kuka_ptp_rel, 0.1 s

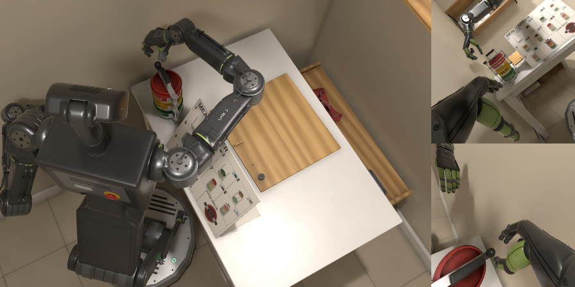R joints 93 27 -95 89 104 -51 -19, 499 8 281, 0 1 -100, 24 97 1, 38, tips 15 20 124, 24 73 125, 6 73 125, -10 41 66, -22 39 59. L joints -34 12 38 132 86 -85 -66, 233 252 144, 21 -31 -93, -55 75 -37, 96, tips 15 12 123, 21 -106 124, 4 -106 125, -13 -107 122, -28 -104 102. Torso joints 472. Base. Camera -356 -372 1650, 39 6 -92, 24 -97 4

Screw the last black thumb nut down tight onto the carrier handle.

R: PTP_REL {A1 -0.84, A2 0.02, A3 0.60, A4 -0.04, A5 -0.80, A6 -0.19, A7 0.09}
L: PTP_REL {A1 -0.12, A2 -0.11, A3 -0.39, A4 -0.52, A5 -0.24, A6 0.34, A7 -0.66}
SET_torso({t1 3.7})
